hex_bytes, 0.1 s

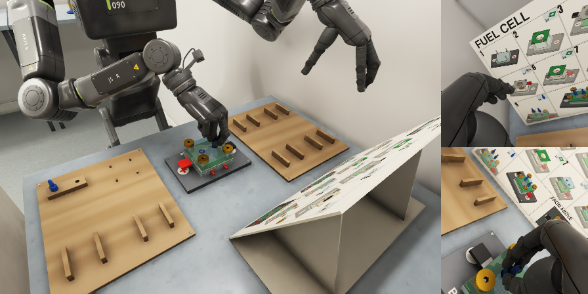R -5 381 491, 9 100 -3, 84 -10 -53, 4, tips 15 37 124, 24 55 125, 6 58 124, -10 43 55, -22 42 50. L 241 211 490, -1 100 0, -80 0 59, 96, tips 15 12 123, 21 -106 124, 4 -106 125, -13 -107 122, -28 -105 102. Base. Camera 446, 2 64 77, 100 -3 0

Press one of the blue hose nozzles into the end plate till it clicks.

8008008007F67FD7F4FFF8008008008008008008007EF7F3800800800800800800800800800800800800000800800800800800800800800800800800800800800800800800800
